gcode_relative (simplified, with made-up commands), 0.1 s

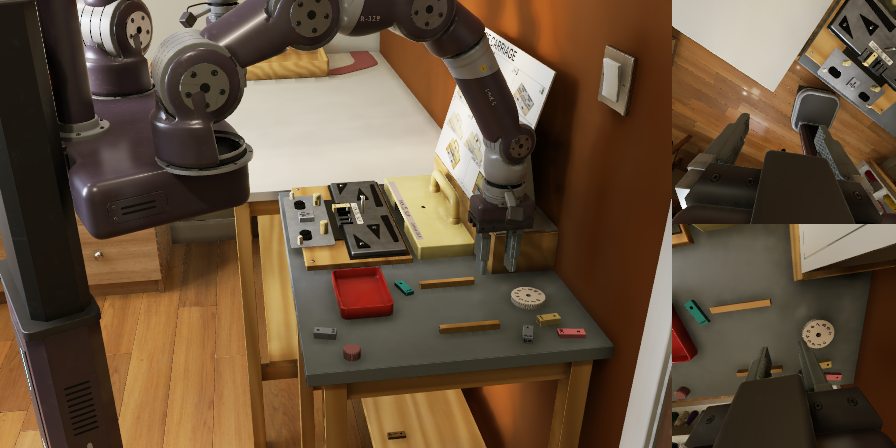R 521 -285 76, 0 1 -100, 94 -35 -1, 40. L 335 360 280, 0 0 -100, 0 -100 0, 94. Base. Camera -260 -1066 688, 46 77 -45, 85 -52 -1

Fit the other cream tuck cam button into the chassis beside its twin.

T1 G91 G1 X7.6 Y-20.5 Z-0.9 A0.1 B-0.1 C0.3 S40.4
T2 G91 G1 X0.0 Y-0.3 Z0.1
